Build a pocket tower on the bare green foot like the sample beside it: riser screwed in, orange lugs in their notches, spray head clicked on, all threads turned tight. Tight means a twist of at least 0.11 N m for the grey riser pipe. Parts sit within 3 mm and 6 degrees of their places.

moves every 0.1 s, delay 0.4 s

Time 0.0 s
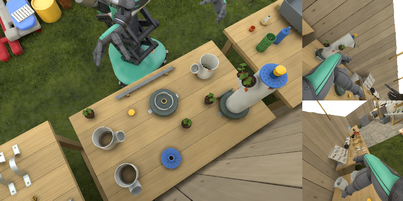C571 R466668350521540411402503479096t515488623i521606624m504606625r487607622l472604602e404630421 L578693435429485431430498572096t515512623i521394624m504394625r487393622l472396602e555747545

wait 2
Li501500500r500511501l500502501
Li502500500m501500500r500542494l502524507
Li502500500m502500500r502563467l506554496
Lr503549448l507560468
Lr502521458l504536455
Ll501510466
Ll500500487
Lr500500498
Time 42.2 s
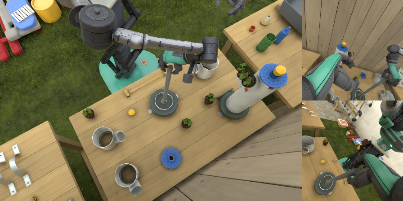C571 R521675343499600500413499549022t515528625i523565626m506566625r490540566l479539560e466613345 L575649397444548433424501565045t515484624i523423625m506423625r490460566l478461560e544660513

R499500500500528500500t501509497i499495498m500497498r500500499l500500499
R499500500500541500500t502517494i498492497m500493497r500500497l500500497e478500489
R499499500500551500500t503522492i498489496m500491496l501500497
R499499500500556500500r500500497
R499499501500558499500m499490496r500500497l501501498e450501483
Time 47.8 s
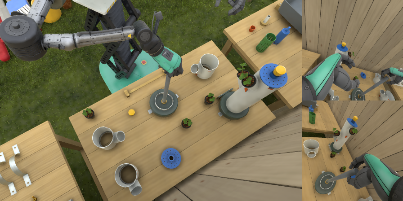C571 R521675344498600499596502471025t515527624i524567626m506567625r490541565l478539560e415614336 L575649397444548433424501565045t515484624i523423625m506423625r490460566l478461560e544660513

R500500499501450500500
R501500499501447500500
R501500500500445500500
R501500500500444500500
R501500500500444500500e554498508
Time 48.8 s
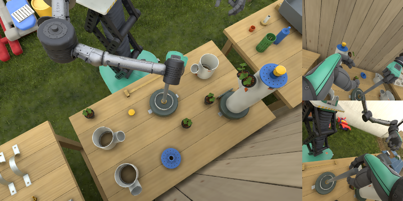C571 R521675343499600500513500599025t515527624i524567626m506567625r490541566l479539560e442616336 L575649397444548433424501565045t515484624i523423625m506423625r490460566l478461560e544660513

R501499499499459500500
R500499499499471500500
R500500499499485501500
hold
R500500499499500500500
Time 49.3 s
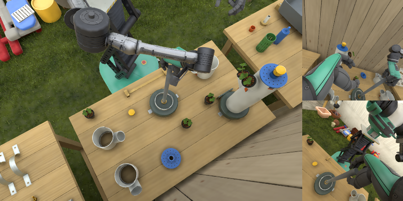C571 R521675343499600501427499569025t515527624i524567626m506567625r490541566l479539560e463614343 L576649397444548433424501565045t515484624i523423625m506423625r490460566l478461560e544660513

hold
hold
R499500500500502500500t500505500i500494500m500495500
R499500500500503500500
R500500500500506500500t500505500i500493500m500495500
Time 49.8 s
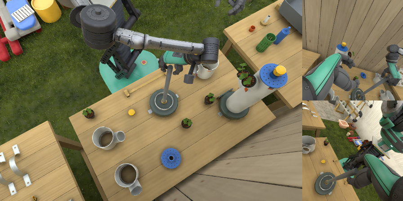C571 R522675343499600501412499547025t515527624i524567626m506567625r490541566l479539560e466614345 L575649397444548433424501565045t515484624i523423625m506423625r490460566l478461560e544660513

R500500500500510500500t500505500i500493500m500499500
R500500500500519500500t500501499i500498499m500498499e494499497
R500500500500528500500t501508498i499495498m500494498r500500499l500500499
R499500500500541500500t502515495i498493497m499491496r500500497l501500497
R499499500500551500500e467503484
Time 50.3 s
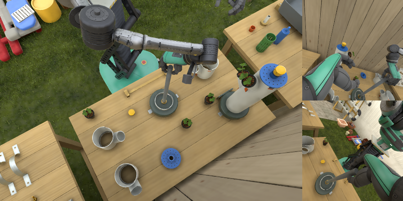C571 R521675343499600500414499551016t515531625i524561626m506563626r490541566l479539560e466614344 L575649397444548433424501565045t515484624i523423625m506423625r490460566l478461560e544660513

R499499500500557500500t502515495i498492497r500500497l501501497
R499498500500558500500t502514495m500492497r500500497e452498484
R499499500500558499500t502516494i498491496m500491496r500500497l500500498
R500498500500558499500t503518494i498490497m500490496r500500497l500500498
R500498500500558499500t503519493i498490496m500489495l500500498e444500495
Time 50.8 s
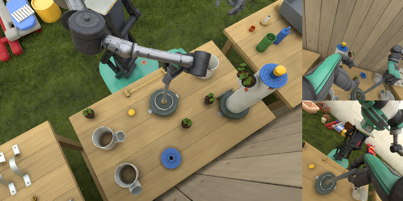C571 R521675343498600500465500594013t515533624i524559626m506562625r490540563l479539557e453615338 L576649397444548433424501565045t515484624i523423625m506423625r490460566l478461560e544659513

R500498500500557499500i498489496r500501497l500501498
R500498500499554499500l500501498
R500498500499550500500
R500498500499547500500r499501499l500501499e475498504
R500498500500546500500
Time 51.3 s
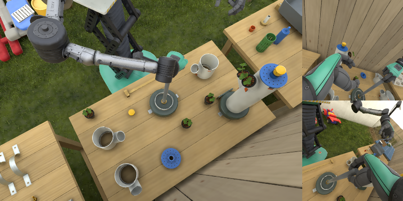C571 R521675343498600500553501585012t515534624i524560626m506562625r490540559l479540554e431615335 L575649397444548433424501565045t515484624i523423625m506423625r490460566l478461560e544660513

R500499500500545500500
R500499500499546500500r500501499l500500499e500504499
R501498500499548500500
R501498499499551500500
R501498499499555500500
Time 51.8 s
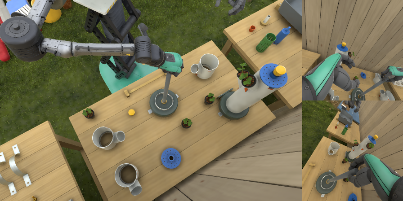C571 R521675344498600501600502505012t515534624i524559625m506562625r490542557l478542552e414615336 L576649397444548433424501565045t515484624i523423625m506423625r490460566l478461560e544660513

R501498499499557500500
R501498499499558500500
R500498500500558500500e556487506
R500498500500559500500
R500498499499559501500e553494513
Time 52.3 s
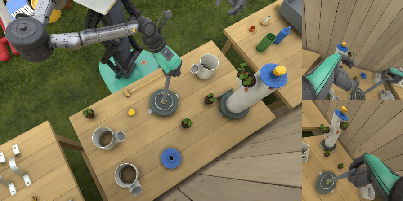C571 R521675344498600500574502433012t515534624i524559625m506562625r490543556l478542551e422614335 L575649397444548433424501565045t515484624i523423625m506423625r490460566l478461560e544660513

R500499500500558501500e548490516
R499499500500558501500e542483519
R499498500500557501500e537480521
R499498500500550501500e528489517
R499498500500540500500e518493512
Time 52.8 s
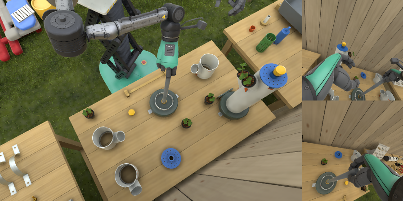C571 R522675343499600500482500402012t515533624i524559625m506562625r490543556l478542551e449610338 L576649397444548433424501565045t515484624i523423625m506423625r490460566l478461560e544660513

R499498501500525500500
R499497501500511500500
hold
hold
R500498501500498500500t501513496i499493498m500493497
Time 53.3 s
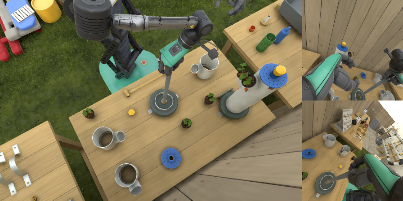C571 R522675343499600500409499459012t515533624i524559625m506562625r490543556l478542551e466604347 L576649397444548433424501565045t515484624i523423625m506423625r490460566l478461560e544660513

R500498500500495500500t500504499i500498499m500498499e499495501
R500498500500489499500t500499500i500501500m500501500
R500498501500480499500t500499500m500501500
R499499501500466500500t500498500i499501500m500501500
R499499501500453500500t500498500i499502500m500502500e478488492
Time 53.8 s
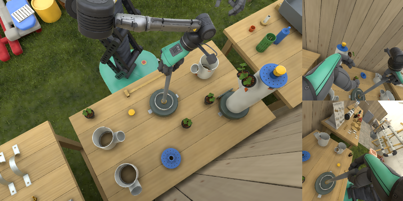C571 R522675343498600500407499463012t515533624i524559625m506562625r490543556l478542551e466604347 L576649397444548433424501565045t515484624i523423625m506423625r490460566l478461560e544660513

R499499501500447500500t500496500i500504500m500504500
R500499501500446500500m500502500
R499500501500445500500t500498500i500503500r500498502l500499501
R499500501500445499500r500498506l501498505e451516481
R498500500500446499500i500501500r500500505l501499504
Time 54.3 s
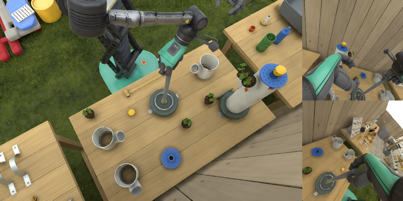C571 R522675343499600501442500419019t515530624i523562626m506565625r490543556l478542551e458599344 L576649397444548433424501565045t515484624i523423625m506423625r490460566l478461560e544660513

R498500499500446500500r500500503l501498503
R499500499500445500500r500500502l500499504e445526492
R499500499500446499500r500500502
R498500499501448499500r500500502l500501503
R498500499501449499500r500500502l501500502
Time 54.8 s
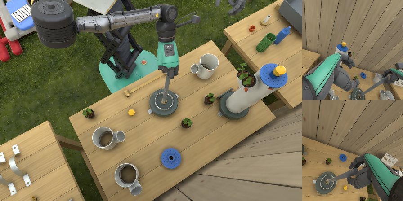C571 R522675344499600500524501403024t515527624i524566626m506567625r490541561l478540555e439603337 L575649397444548433424501565045t515484624i523423625m506423625r490460566l478461560e544660513

R499500498501452499500r500500502
R500500498501455499500
R500499498501456500500r500499501
R500499498501456500500r500499501
R500499498501456500500
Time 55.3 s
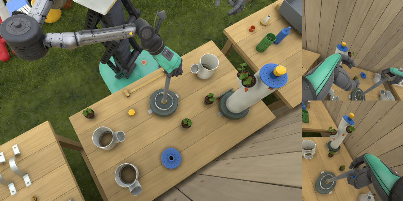C571 R521675344498600500593502463024t515527624i524566626m506566625r490541564l478539559e416614336 L575649397444548433424501565045t515484624i523423625m506423625r490460566l478461560e544660513

R500500499500453500500
R500500499500448500500
R501500500501445499500
R502500500501445499500e549498502
R501500500500445500500
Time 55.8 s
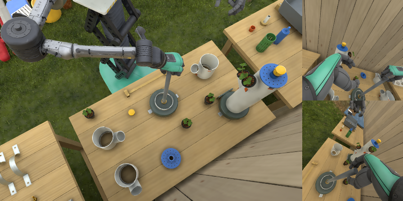C571 R521675343498600500592502539024t515527624i524566626m506566625r490540566l479539560e417615336 L575649397444548433424501565045t515484624i523423625m506423625r490460566l478461560e544660513

R501500500499445500500
R501500501500445500500e552499513
R500500500500445501500
R500500500499445501500e544494518
R500501500499445500500
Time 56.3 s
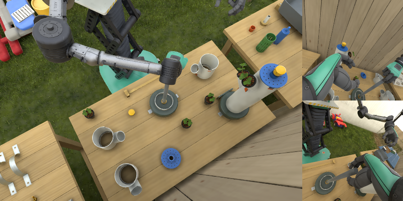C571 R521675343499600500523500597024t515527624i524566626m506566625r490540566l479539560e439615335 L575649397444548433424501565045t515484624i523423625m506423625r490460566l478461560e544660513

R501499499499453500500
R500500499499464501500e517496510
R500500499498479500500
hold
hold
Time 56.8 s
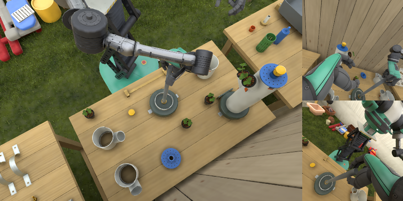C571 R521675343500600501433499574024t515527624i524566626m506566625r490540566l479539560e462614342 L576649397444548433424501565045t515484624i523423625m506423625r490460566l478461560e544660513

hold
R500500500500502500500t500501500i500497500m500498500
R500500500500503500500t500504500i500494500m500495500
R499499500500506500500i500494500m500495500
R499499500500510500500t500504501i500494500m500494500
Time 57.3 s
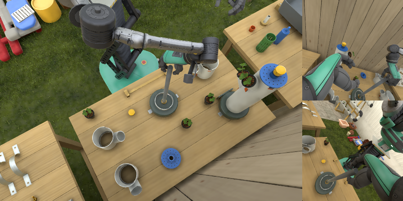C571 R522675343499600500412499547024t515527624i524566626m506566625r490540566l479539560e466613345 L575649397444548433424501565045t515484624i523423625m506423625r490460566l478461560e544660513

R500500499500518500500t500503500i500499499m500500499
R500500499500528500500i499497499m500497499
R499500499500541500500t501510497i499493498m499493497r500500498l500501498e478501489
R499499500500552500500t502517494i498489497m499488495r500500497l501500497
R499499500500557500500t503519493i498489496m499487495r500500497l501500497e459499483
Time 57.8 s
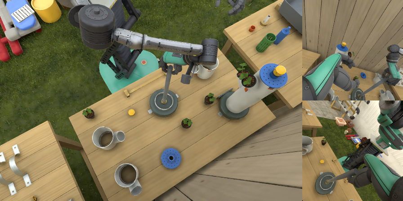C571 R521675343499600500416499554016t515531625i524561626m507563626r490540566l479539560e465613344 L575649397444548433424501565045t515484624i523423625m506423625r490460566l478461560e544660513

R499499500500558500500t503519493i498488496m500486495r500500497l501500497
R500499500500558499500r500500497
R500499500500558499500r500500497l500500498e444500490
R500499499500558499500t502520493r500500497l500500498
R500499499500557499500
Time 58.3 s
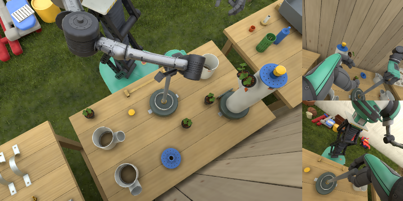C571 R521675343498600499475500597012t515533624i524559626m506562626r490540563l479539557e453614339 L575649397444548433424501565045t515484624i523423625m506423625r490460566l478461560e544660513

R500499499500554499500m498487494r500501498l500501498
R500499499499551499500e464500504
R500499499499548500500
R500499499499546500500t503520493r499501499l500501499
R500499499499545500500
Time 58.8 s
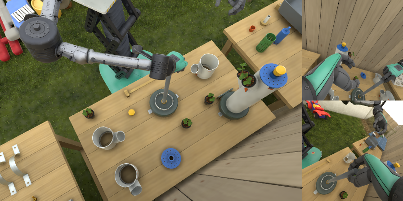C571 R521675343498600500568501573012t515533624i525558626m507562626r490540559l479539554e426615335 L575649397444548433424501565045t515484624i523423625m506423625r490460566l478461560e544660514

R500499499499545499500
R500499499499546499500r500501499l500501499
R500499499500549500500
R501499499500554500500
R501499499499557500500
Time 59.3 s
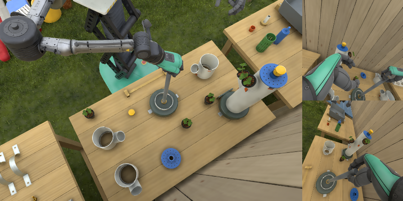C571 R521675344498600500600502497011t516533624i525558626m506561626r490541557l478541552e414615336 L576649397444548433424501565045t515484624i523423625m506423625r490460566l478461560e544660513

R501499500499558500500t500520492m500489495r500501500
R500499499500558500500
R500499499500558501500
R500499499500558501500e552496512
R500499500500558501500e548495515
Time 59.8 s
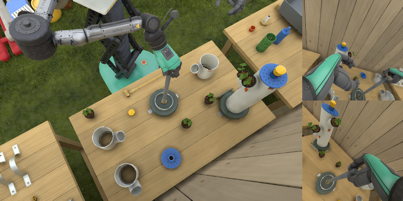C571 R522675344499600500561501421011t516533624i525558626m506560626r490542556l478542551e426611335 L575649397444548433424501565045t515484624i523423625m506423625r490460566l478461560e544660513

R499499500500558501500e544487519
R499499500500558501500e538482521
R500498500499552500500e529486518
R500498500500541500500
R499498500500526500500
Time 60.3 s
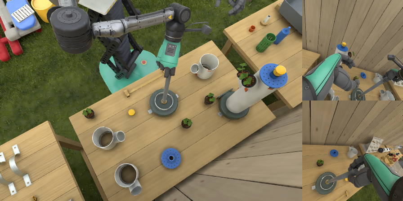C571 R522675343499600500464500407012t514532624i525557625m506560626r490543556l478542551e453609339 L576649397444548433424501565045t515484624i523423625m506423625r490460566l478461560e544660513

R499498500500512500500
Rt504521492i497491496
hold
hold
hold
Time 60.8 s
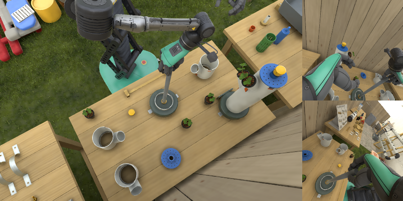C571 R522675343499600500408499460011t514533624i525557625m506561626r490543556l478542551e466605346 L576649397444548433424501565045t515484624i523423625m506423625r490460566l478461560e544660513

hold
R500497501
R500496501
hold
hold
R499497501500499500500t501511497i499495498m500494497
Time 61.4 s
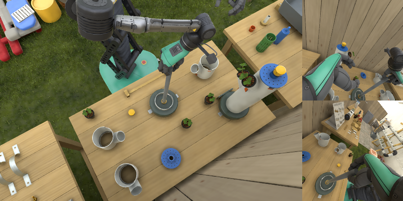C571 R522675343499600500407499463012t515533624i524558625m506561626r490543556l478542551e466605346 L575649397444548433424501565045t515484624i523423625m506423625r490460566l478461560e544660513

R499497501500496500500t501500500i500499500m500499500
R500497501500489500500t500499500i500501500m500501500
R500497501500480499500t500499500i500501500m500502500e493492498
R500498501500466499500t499498499i500502499m500502499
R499499501500454500500i500502499m500502499
R499500501500447500500t500495500i499507500m500504500r500499502l500499503e472489490
R499500501500445500500t500497501m500503500r500498506
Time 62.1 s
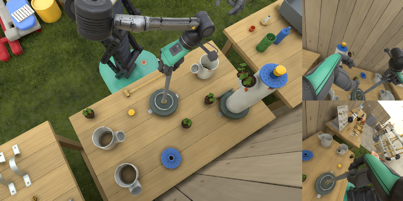C571 R522675343499600500412499453016t515531624i524560626m506563627r490543556l478542551e465605346 L575649397444548433424501565045t515484624i523423625m506423625r490460566l478461560e544660513

R499500501500445500500i500503501r500499505l501498506
R499500501500446500500l500499503
R499500500500446500500r500500502l500500503
R499500500500445500500r500500502l500500502e443527486
R498500500500445500500r500500502
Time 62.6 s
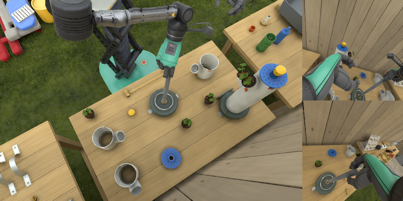C571 R522674343499600500477500403026t515526624i523567625m506567626r490541560l478541554e453600342 L575649397444548433424501565045t515484624i523423625m506423625r490460566l478461560e544660513

R498500498500446500500r500500502
R499499499501448499500l501500501
R499500499501450499500r500499501
R499500499501453499500r500499501
R499500498501455500500r500499501l500499501
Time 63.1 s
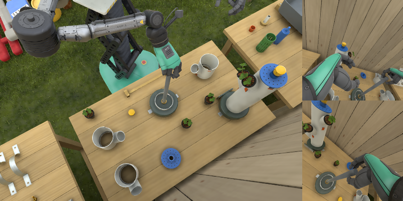C571 R521674344498600500567501426026t515527625i524567626m506567626r490541564l478540558e428608335 L575649397444548433424501565045t515484624i523423625m506423625r490460566l478461560e544660513

R500500498501456500500
R500500497501456500500
R500499498501455500500
R500499499501451500500
R501500500501447499500
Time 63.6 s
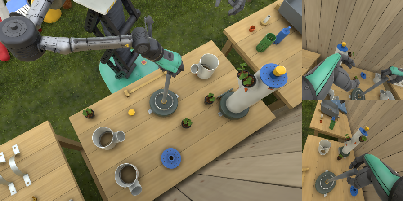C571 R521674344498600499600502501026t515527625i524567626m506567626r490540566l479539559e414615336 L575649397444548433424501565045t515484624i523423625m506423625r490460566l478461560e544660513

R501500500501445499500
R501500500500445500500
R501500500500445500500
R501500500500446500500
R500500500500454500500e545500510
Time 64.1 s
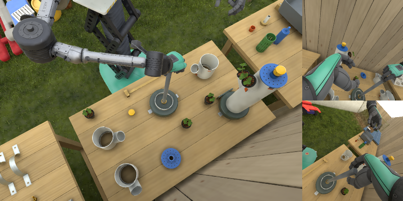C571 R521675343499600500557501582026t515527625i524567626m506567626r490540566l479539560e429615335 L575649397444548433424501565045t515484624i523423625m506423625r490460566l478461560e544660513

R500500500499466501500
R499499500499481501500
R499500500499492500500
R499500499
R499500499500500500500
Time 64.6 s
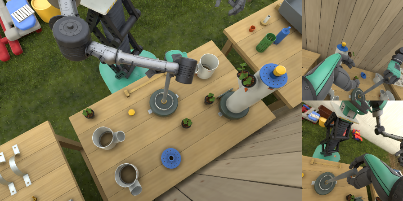C571 R521675343499600501482499598026t515527625i524567626m506567626r490540566l479539560e449616337 L576649397444548433424501565045t515484624i523423625m506423625r490460566l478461560e544660513

hold
Rt500503500i500495500m500497500
R500500500500502500500t500506500i500492500m500494500
R500500500500503500500i500492499
R500500500500506500500t500505500i500492499m500494499
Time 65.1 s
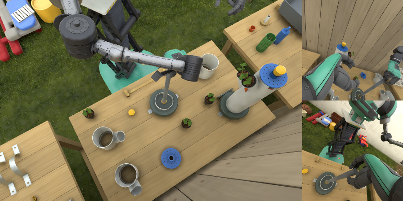C571 R521674343499600500471499596026t515527625i524567626m506567626r490540566l479539560e453616339 L575649397444548433424501565045t515484624i523423625m506423625r490460566l478461560e544660513

R500500500500509500500i499498499m500499499
R500500499500517500500t501510497i498493498m500495498r500500499l500500499
R500500499499527500500t503520493i497489496m499490496r500500497l501500497e477498493
R499499500499540500500t504528488i497484494m499485493
R499499500500551500500t504526489r500500497l501501497
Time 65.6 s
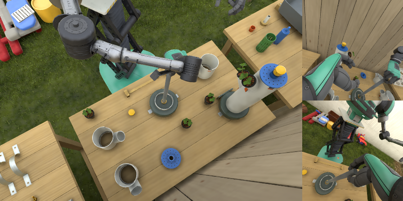C571 R521674343499600500479499598015t514531625i525559626m506563626r490540566l479539560e451616338 L575649397444548433424501565045t515484624i523423625m506423625r490460566l478461560e544660513

R499499500500557499500t504527488i497483493m500485493r500500497l501501497e445499495
R500499500500558499500t504526489r500500497
R500499500500556499500r500500497l500500498
R500499500500552499500
R500499500500548499500i495485494r500501497l500500498
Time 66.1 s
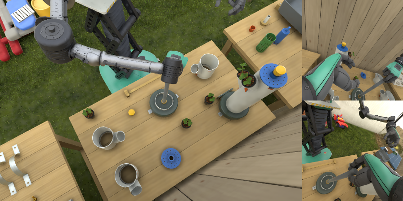C571 R521675343498600500539501592011t515534624i525559626m506562625r490540562l479539556e437616335 L575649397444548433424501565045t515484624i523423625m506423625r490460566l478461560e544660513

R500499500500546500500
R500499500500545500500e490496503
R500499500500546500500r499501499l500501499
R501499499499547500500
R501499499499549500500e520497497
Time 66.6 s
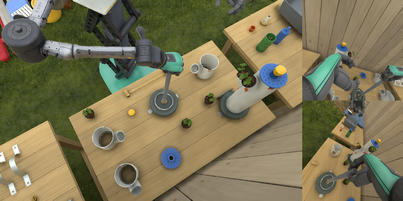C571 R521675344499600500597501524011t515534624i525558626m507562625r491540558l479540553e416617336 L575649397444548433424501565045t515484624i523423625m506423625r490460566l478461560e544660513

R501499498499554500500t508527489m498484493r500502499l500501499
R501499498500558500500
R500499497500559500500t512527489i497487495m498483493
R499499497500559501500e556489504
R499499497499560501500t517527489i498490496m499482492e559489509
